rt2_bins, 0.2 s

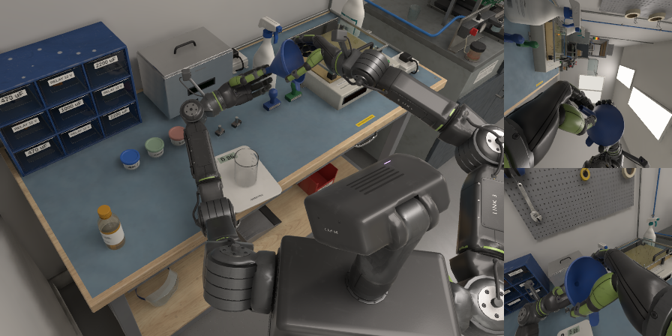R 612 149 373, 9 81 -58, 99 2 17, 96, tips 16 -12 123, 21 109 122, 4 105 126, -13 103 121, -28 102 104. L 630 215 321, -7 -77 63, -89 34 32, 9, tips 16 -33 124, 21 -57 126, 4 -57 126, -13 -52 121, -27 -53 109. Camera -297 184 1004, 65 3 -76, 10 -99 5

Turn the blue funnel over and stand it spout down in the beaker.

0 128 128 128 128 128 128 19 128 128 128 128 128 128 128 128 128 128 128 128 128 128 128 128 128 128 128 128 128 255 128 135 130 129 123 129 128 123 129 128 128 128 128 128 128
